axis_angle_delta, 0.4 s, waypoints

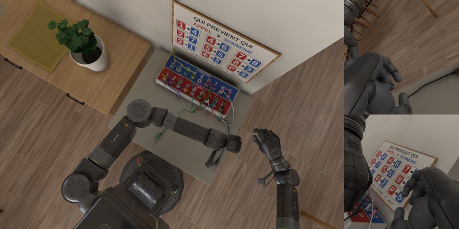R 611 -173 197, 33 72 -60, 25 55 80, 10, tips 17 29 106, 18 65 108, 6 43 74, -10 41 66, -21 39 60. L 510 -132 113, 16 7 -99, -34 94 1, 10, tips 17 -29 106, 17 -65 108, 6 -44 75, -10 -40 66, -21 -39 60. Base. Camera 339 71 1050, 12 10 -99, 64 -77 0

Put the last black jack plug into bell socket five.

right position: 0.0 0.0 0.0; rotation: -0.73 -0.68 -0.03 0.1; gripper: 1.1; thumb: 0.0 0.0 0.0; index: -0.1 0.0 0.0; middle: 0.0 0.0 0.0; ring: 0.0 0.0 0.0; little: -0.1 0.0 0.0
left position: -3.7 -3.0 -4.6; rotation: -0.26 0.91 -0.31 27.2; gripper: 1.1; thumb: 0.0 0.1 0.0; index: 0.0 0.0 0.0; ring: 0.0 0.0 0.0; little: 0.0 0.0 0.0
base: 0.0 0.0 0.0
